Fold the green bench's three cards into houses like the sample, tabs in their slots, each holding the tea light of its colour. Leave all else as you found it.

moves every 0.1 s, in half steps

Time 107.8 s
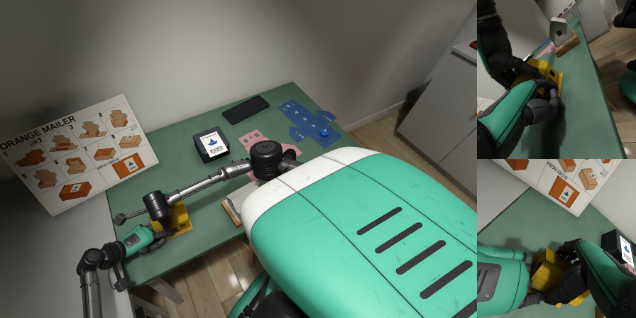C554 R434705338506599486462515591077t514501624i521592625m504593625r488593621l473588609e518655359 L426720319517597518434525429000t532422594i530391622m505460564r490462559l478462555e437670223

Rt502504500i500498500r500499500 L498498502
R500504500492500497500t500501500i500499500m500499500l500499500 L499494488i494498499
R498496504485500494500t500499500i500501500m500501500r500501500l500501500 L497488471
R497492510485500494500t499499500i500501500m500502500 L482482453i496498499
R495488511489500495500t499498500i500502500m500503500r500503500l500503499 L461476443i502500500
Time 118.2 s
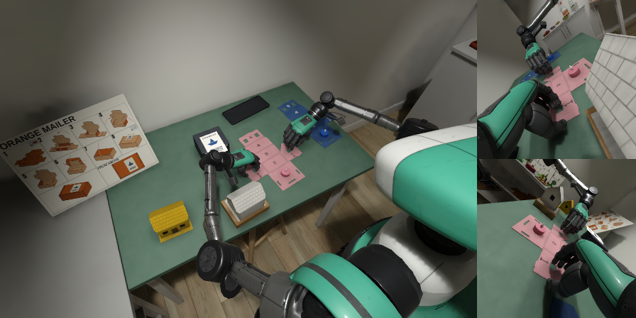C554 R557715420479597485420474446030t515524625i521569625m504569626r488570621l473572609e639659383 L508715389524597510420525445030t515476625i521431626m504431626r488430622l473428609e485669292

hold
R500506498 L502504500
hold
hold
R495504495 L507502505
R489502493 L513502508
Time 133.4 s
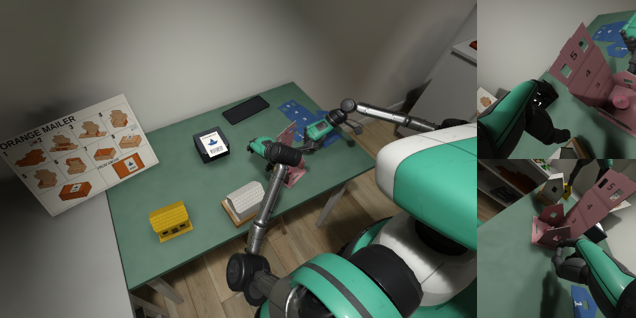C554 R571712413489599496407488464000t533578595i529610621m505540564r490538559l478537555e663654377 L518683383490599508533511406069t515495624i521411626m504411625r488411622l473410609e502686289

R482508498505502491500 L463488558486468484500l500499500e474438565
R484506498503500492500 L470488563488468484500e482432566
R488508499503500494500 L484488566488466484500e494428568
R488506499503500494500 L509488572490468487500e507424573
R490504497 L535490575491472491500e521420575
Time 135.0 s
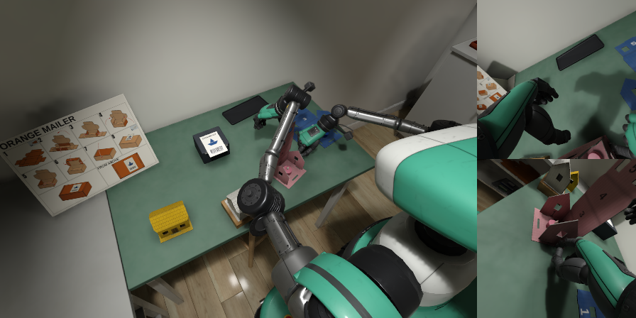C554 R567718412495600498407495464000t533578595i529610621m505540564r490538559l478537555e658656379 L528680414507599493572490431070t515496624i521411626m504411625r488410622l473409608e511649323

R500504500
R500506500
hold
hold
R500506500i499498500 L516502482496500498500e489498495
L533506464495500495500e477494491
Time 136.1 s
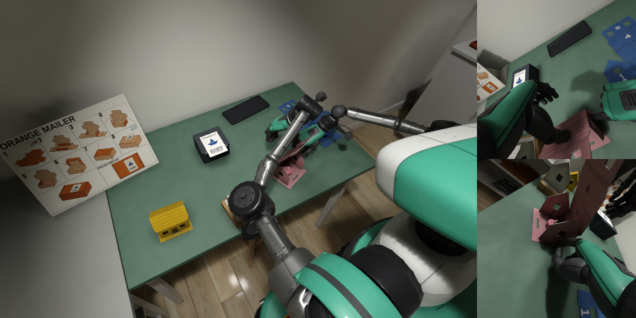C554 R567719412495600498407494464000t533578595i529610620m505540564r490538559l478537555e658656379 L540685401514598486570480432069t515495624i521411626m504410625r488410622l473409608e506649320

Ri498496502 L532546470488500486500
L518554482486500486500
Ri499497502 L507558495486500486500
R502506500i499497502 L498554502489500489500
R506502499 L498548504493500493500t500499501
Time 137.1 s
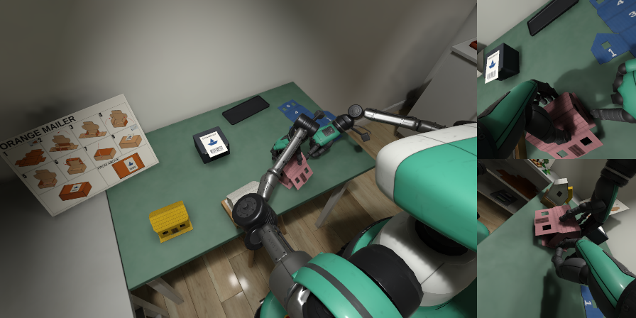C554 R578713406482598494408481465000t533578595i528608622m505540564r490538559l478537555e672651372 L546703395522595478568469434072t515497625i521410626m504410625r488410622l473409608e508659317

R566478440492486517500 Lt500499500r500501500l500501500
R531476431493482511500 L500500500495500493500i500502500m500501500r500505500l500505501
R495474427495484507500 L498496504486500486500e503488508
R464478435 L495494505482500482500i500503500m500502500r500505500l500504500e501478512
R450486449498502500500 L493492505484500482500t500497500i500502500r500499500e499472512
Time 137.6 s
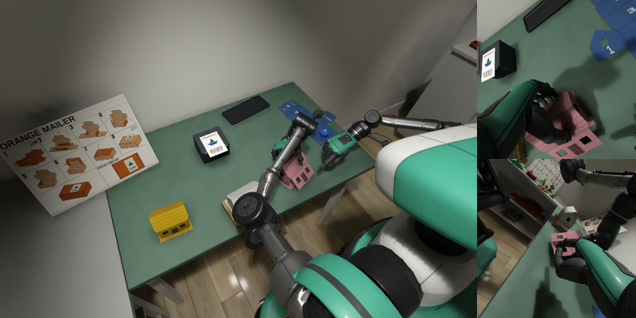C554 R583707389474596487415471456000t533578595i529610622m505540564r490538559l478537555e682644367 L546703395528592472566461436072t515498625i521411625m504411625r488414622l473414609e508657318

R448506467501514494500 L496494503489500489500r500499500e499480508
R456522482503522492500 Lr500499500
R468530498503518494500 Li500501500
R478528511
R484526518e480518512 Lm500502500l500501500
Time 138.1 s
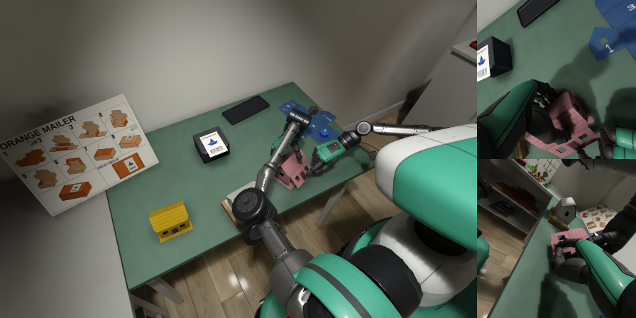C554 R573712386477597491409476466000t533578595i529610622m505540564r490538559l478537555e678648368 L546702395532589468564455438069t515496625i521412625m504412625r488413622l473415609e507655319

R484520516 Li500502500
R484512514 Lt500501500i500499500m500499500r500497500l500496500
R484506514 Lm500498500l500495500
R484502516
R484500516
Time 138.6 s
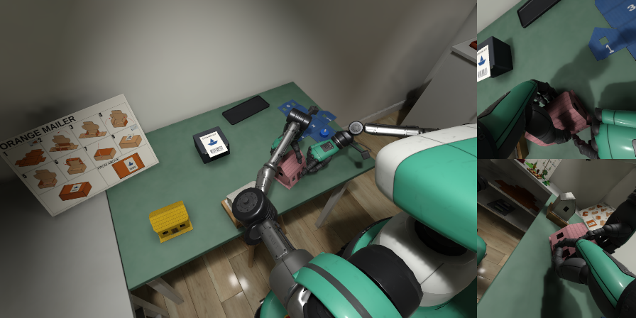C554 R570715390477597491410475465000t533578595i531609622m505540564r490538559l478537555e674652371 L546702395532589468564455438071t515496625i521409625m504409625r488410622l473411609e507655319

R486500516i497501499 Ll500499500
R488498515
Ri496501499 Lm500502500l500498500
R496498503m500501501 Li500502500
Ri496500500 Li500503501
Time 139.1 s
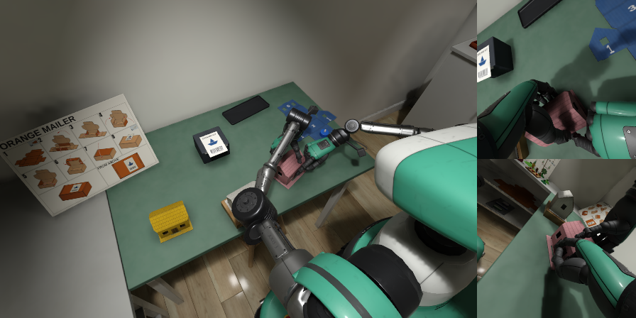C554 R567716392477597491410476465000t533578595i530609621m505540563r490538559l478537555e671654372 L545702396532589469564455438073t515496625i521408625m504408625r488409622l473410609e507655319

Ri495500501 Li500504501m501504501
Ri495499501 L504502497500500500500
R500500502i495500501 L507506495507500507500i500505500m501505500r500502500
R500504502i495501500m500501501 L509510493514500514500m500505500
R500508502 L509512493518500518500i500505500m500505500
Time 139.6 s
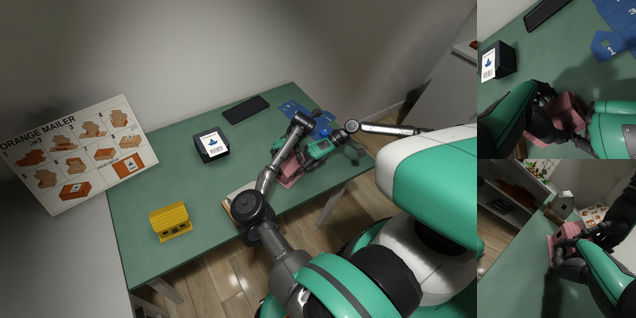C554 R567716392477597491410475465000t533578595i530610622m505541564r490538559l478537555e671654372 L546703395526593475567464435072t515496625i521410625m504409625r488410622l473410609e506656318

R500510502i495501500 L509512493518500518500m500505500
R500510500 L507514493514500514500
R500510500i495501499 L507514493513500512500t500499500m500505500r499502499
R500510500i495502499 L505514495509500509500t500498500
R502510500i495501499 L505514495509500509500
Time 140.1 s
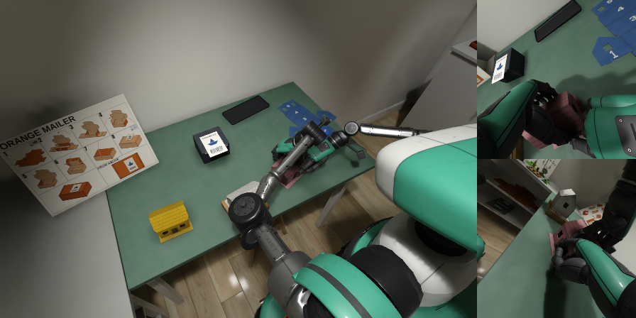C554 R568718392477597491410475465000t533578595i528611621m505541564r490538559l478537555e671655372 L546705395514598487570480431073t515499624i521411625m504410625r487410621l473410609e505657317

L504516497507500507500t500496500
R500504502m500499500 L504518497505500507500t500495500
R495502505i497500500 Lt500494501r500502501
R493500509 Lt501493501
R491500511i498500500 Lt501493501r501502501
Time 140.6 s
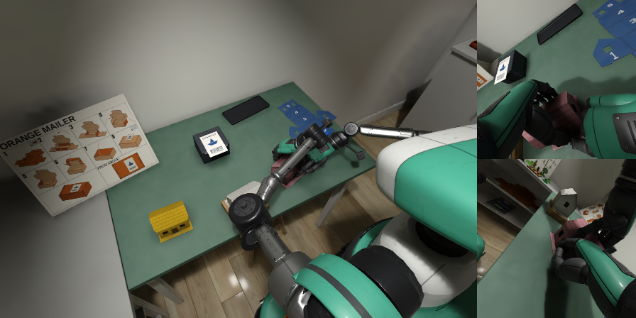C554 R568719392477597491410475465000t533578595i529610621m505540564r490538559l478537555e671656372 L546705395511599489571484431074t514499624i521411625m504410626r487410622l473410609e505657316

R491500509 Lt501492501
Lt502492501i499504500m500505499
Lt502491501
hold
Ri495502500 Lt503490501
R497498506m500501499 L500516498500500502500t503493502i500501501m500503500r501500500l499496499
R508494501i495503499 L498510500495500495500t503497502i500496500m500498500r501495500l499493497
R525488497 L496502503489500491500t503498502i500495500m500497500r500494500
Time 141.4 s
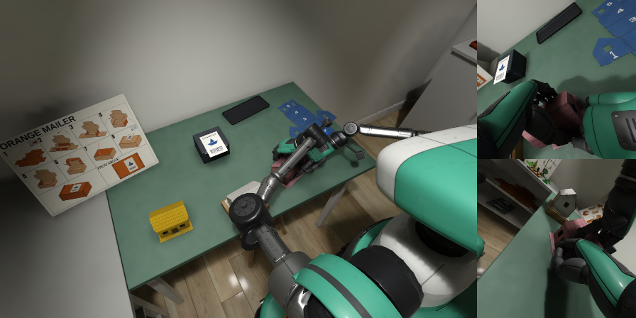C554 R568719392476597491410475464000t533578595i529609622m505541563r490538559l478537555e671656372 L546705395513598487570482431075t515499624i520409626m504409625r488408622l472407608e505657317

R550480506i496503498 L491498507489500491500i501495500m500496500r500494500
R568474519i500501499m500499501 L491490509495500493500t501499501m500497500r499497500
R570470537i503499500 L491478507m500497500r500499500l500501500
R560470552i504498501 L494468503504500502500t499503499
R535474563 L500456496511500511500t498504499l500501501
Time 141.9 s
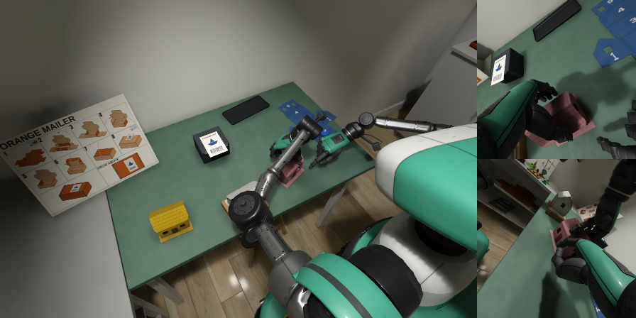C554 R582713399477597492409475466000t533578595i527611621m505540564r490538559l478537555e679647368 L545701396518597483569476432080t517499626i521404626m504404625r488403622l472404606e505656317

R508478565 L507448489518498520500e490476503
R491480557 L512446485521500523500e490474503
R488484547 L512454487518500518500l500499500e494478503
R491490527 L507472491511500511500
hold
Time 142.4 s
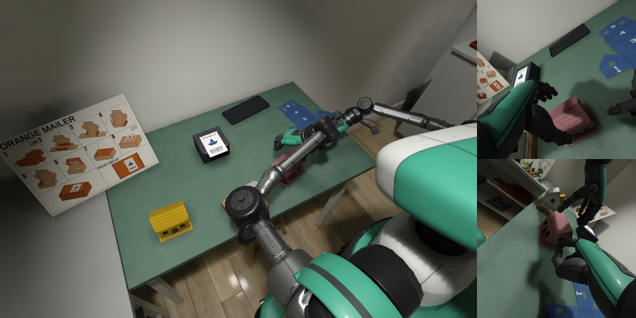C554 R582708412477597491409475466000t533578595i529610621m505540564r490538559l478537555e673651372 L546690394503600498571496430083t515502625i521404626m504403625r488403622l472404607e503651318

hold
hold
Rt500498502
Rt499485515i498499501m500498511r500498504
Rt493454531i495498502m500511540r500499529l502496513
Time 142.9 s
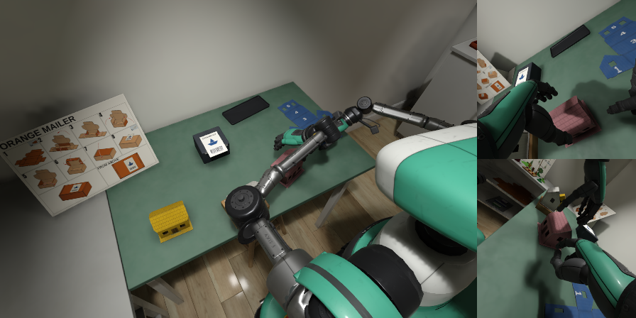C554 R582708412477597491409476466000t532570603i528609622m505538571r490536561l478537555e673651372 L546690394502600498572497430083t515502625i521404626m504403625r488403622l473404607e503651318

Rt487427528i493495503m499542557r498520555l500505540
Rt486429514i494496502m499565547r497557558l496539552
Rt488452499i497498501m499555521r498563534l493569533
Rt493476495m499530503l496556510
Rm500511499r500517499l496532494
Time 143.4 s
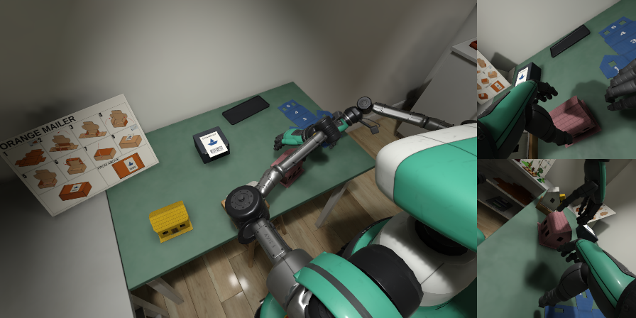C554 R582708412477597491409476466096t516490624i521606624m504603626r488597623l473597606e673651372 L546690394502600498572497430083t515502625i521404626m504403625r488403622l473404607e503651318

Rt499496499r500512498l499511495
hold
hold
R498480500t500511501i500495501m500494500r500494500l500494503 L481494494504520500500t500497500i500505500m500506501r500505500l500505502
R496458500500498500500t500512501i500489501m500489500r500488500l500491505 L461490489508540499500t500491500i500510500m500512501r500511500l500511502
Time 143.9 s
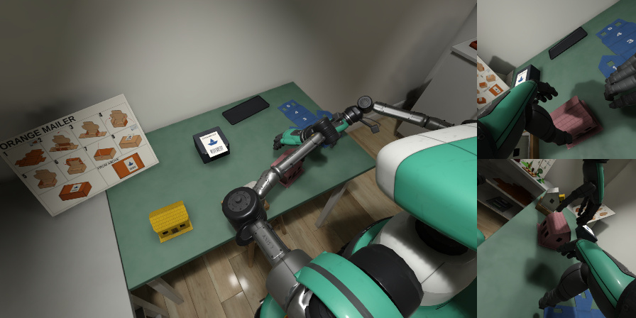C554 R582706412477597491409475466094t515494624i521602625m504603625r488602622l472601604e673650372 L544689394502600499565498424079t515500625i521407626m504407625r488405622l473407608e501651317

R492438499t500512501i500488501m500488500r500488500 L447486487510550499500t500491499i500511499m500512500r500511500l500512502
R488430497500498500500t500511500i500488500m500488500r500489500l500493503 L447486485508550499500t500491500i500511500m500512500r500511500l500511500
R490422499500498500500t500513500i500488500m500488500r500489500l501492503e499474510 L449486486508550499500t500491500i500512500m500512500r500512500l500511500
R490416501500496500500t500512500i500489500m500488500r500489500l501491502 L451488488510550499500t500490500i500512500m500512500r500512500l500510500
R488412501500496500500t500512500i500488500m500488500r500489500l500488501 L449488488510550497500t500491500i500511500m500506500r500512500l500505500e442492430
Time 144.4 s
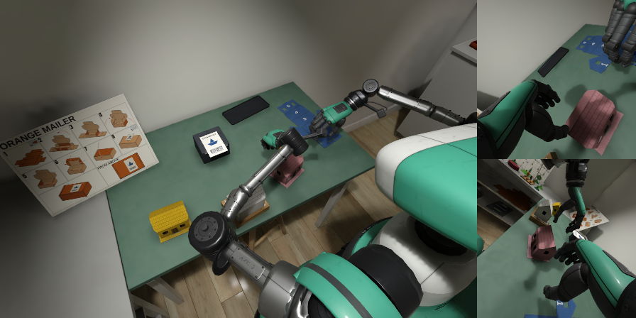C554 R579687412477597491410476463056t515512624i521583626m504583625r488583622l473586610e673645373 L531686391504600506526505404044t515485625i521426625m504426626r488425622l473426609e482651301

R480414500500496502500t500511500i500488500m500488500r500488500l500489500 L449486488508550497500t500491500i500505500m500506500r500505500l500503500e448488431
R464422500498494502500t500509500i500488500m500488500r500488500l500490500 L449486488508550499500t500500499i500501500m500502500r500504500e456488434
R448434500498492500500t500507500i500495500m500495500r500495500l500496500 L449490488508550499500t500495499i500503499m500505499e465490439
R432452500500490500500t500502500i500496500m500496500r500496500l500496500 L449490488508550499500t500496500i500502500m500501500
R423472501500490500500t500502500l500497500 L449488488508552499500t500496500m500501500
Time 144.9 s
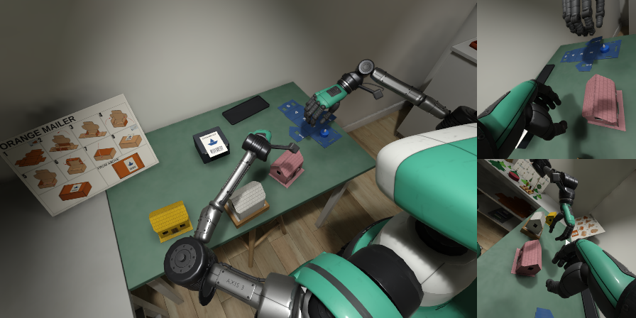C554 R567670412477597489413475458033t515523624i521570626m504571625r488571622l473575609e664645380 L519683388509599511483512402032t515478624i521431625m504431625r488430622l473428609e472648285

R423488501500490502500t500502499i500496499l500497500 L449488488508552499500t500492499i499504500m500502500
R427496501500490502500t500501500i500499500l500499500 L447486487510550497500t500499500i499500500m500500499
R434500500500490502500t500501500l500499500 L449486488510550497500i500499500m500499500
R437500500500490500500 L451486488510552499500
R444498499500492500500 L451488488508552499500
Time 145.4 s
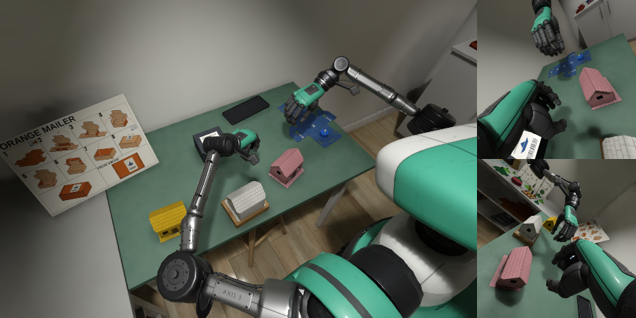C554 R549669412478597486417474450030t515524624i521569626m504570625r488570622l472572610e645647386 L506680385515598514443521420030t515476624i521431625m504430625r488430622l473428609e469648279

R448498500500494500500 L451486488510552499500
R454500500500494502500 L451486490510552499500
R462500499500494502500 L455488490508548499500
R478500499 L471492492506530499500
L490496497502512500500
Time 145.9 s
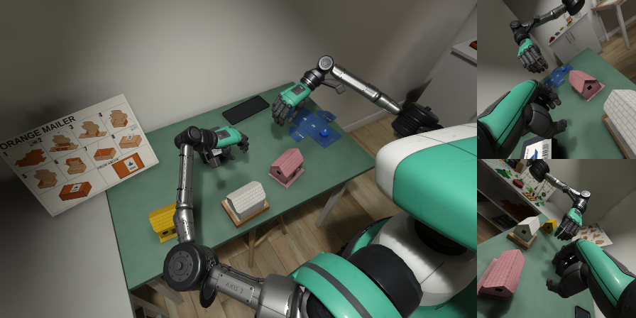C554 R540669412478596485420474447030t515524624i521569626m504570625r488570622l472572610e634647387 L495677383522596515420526446030t515476624i521431625m504430625r488430622l473428609e472649284

R500498500
hold
hold
B501495500
B502486501
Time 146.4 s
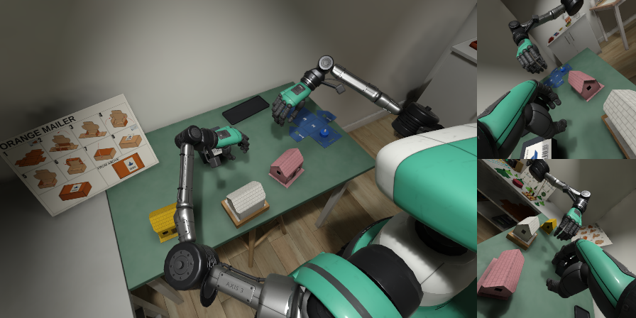C554 R540669413478597486419474447030t515524624i521569626m504570625r488570622l472572610e634647388 L496677383522597514420526447030t515476624i521431625m504430625r488430622l473428609e472649285

B503474502
B503464503
B504454503
B505446503
B506439503
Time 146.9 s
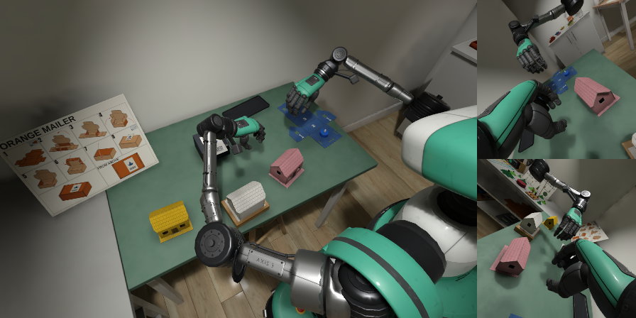C554 R556669426478597485420474446030t515524624i521569626m504570625r488570622l472572610e648647400 L512677396521597514420526446030t515476624i521431625m504430625r488430622l473428609e487649296

B506435504
B507432504
B507430504
B507430504
B506432505
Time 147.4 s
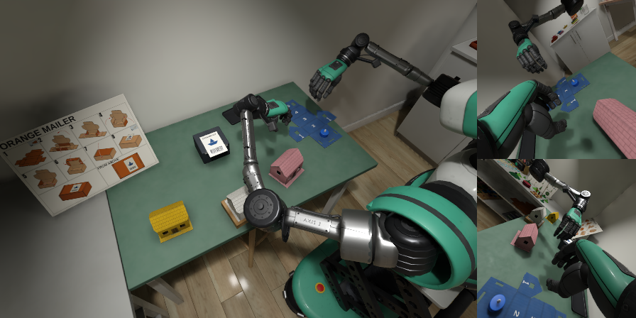C554 R582669448478596485421474445030t515524624i521569626m504570625r488570622l472572610e674647423 L538677417521597514421526445030t515476624i521431625m504430625r488430622l473428609e514649316

B506437504
B506442504
B505449503
B504457503
B503468502
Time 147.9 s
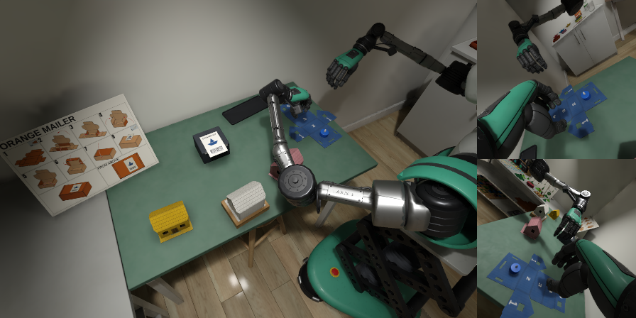C554 R601670464478596484422473444030t515524624i521569626m504570625r488570622l472572610e694647441 L558677433521597515421525444030t515476624i521431625m504430625r488430622l473428609e536649333

B502478501
B501489500
L495500495
hold
hold
